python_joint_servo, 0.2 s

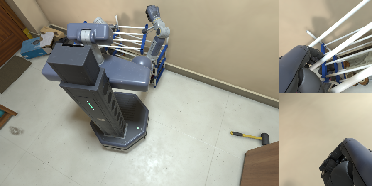R joints 0 47 21 113 43 -80 -26, 559 -171 866, 74 41 -54, 47 26 84, 0, tips 22 44 81, 18 47 124, 6 43 75, -10 40 66, -23 38 60. L joints 26 64 -56 102 34 -102 46, 532 111 655, 0 0 -100, -100 0 0, 80, tips 15 0 125, 21 -97 126, 4 -93 125, -12 -96 122, -28 -93 107. Torso joints 204. Base. Camera -448 -326 1586, 46 12 -88, 17 -98 -5
right.servo_j([-0.006, 0.827, 0.369, 1.978, 0.759, -1.405, -0.451])
right.gripper.move(0.000)
right.move_thumb(0.022, 0.044, 0.081)
right.move_index(0.018, 0.047, 0.124)
right.move_middle(0.006, 0.043, 0.075)
right.move_ring(-0.010, 0.040, 0.066)
right.move_little(-0.023, 0.038, 0.060)
left.servo_j([0.459, 1.115, -0.974, 1.775, 0.595, -1.786, 0.800])
left.gripper.move(0.080)
left.move_thumb(0.015, 0.000, 0.125)
left.move_index(0.021, -0.097, 0.126)
left.move_middle(0.004, -0.093, 0.125)
left.move_ring(-0.012, -0.096, 0.122)
left.move_little(-0.028, -0.093, 0.107)
torso.move(0.204)
base.move(0.000, 0.000, 0.000)

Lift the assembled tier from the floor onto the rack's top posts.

right.move_index(0.017, 0.048, 0.125)
right.move_little(-0.022, 0.038, 0.061)
left.servo_j([0.458, 1.116, -0.973, 1.775, 0.596, -1.787, 0.800])
left.gripper.move(0.065)
left.move_thumb(0.015, -0.028, 0.124)
left.move_index(0.020, -0.082, 0.128)
left.move_middle(0.004, -0.086, 0.125)
left.move_ring(-0.012, -0.091, 0.122)
left.move_little(-0.028, -0.094, 0.108)
base.move(0.005, 0.000, -0.006)
